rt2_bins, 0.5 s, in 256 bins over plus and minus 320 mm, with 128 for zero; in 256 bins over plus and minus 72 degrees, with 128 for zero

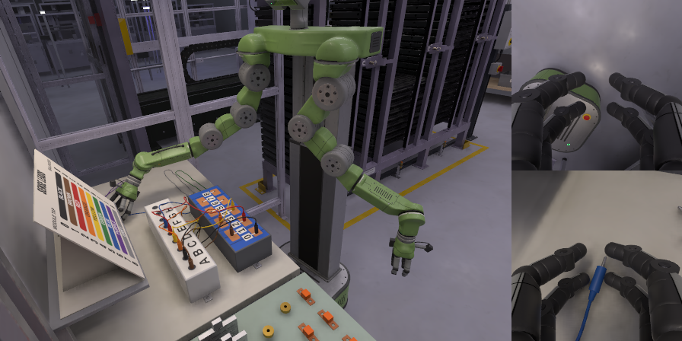R 729 -387 847, 74 13 -66, 16 -99 -1, 18, tips 19 -18 146, 18 16 146, -18 16 146, -18 -16 146. L 4 489 670, 0 1 -100, 89 47 0, 24, tips 18 20 146, 18 -20 147, -18 -20 147, -18 20 147. Base. Camera 917 777 1586, -56 -67 -49, -75 66 -6

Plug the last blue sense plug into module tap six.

0 128 128 133 127 127 127 243 128 131 127 128 124 127 128 124 127 128 132 127 128 128 128 128 128 128 208 128 128 128 128 128 128 128 128 128 128 128 128 128 128 128
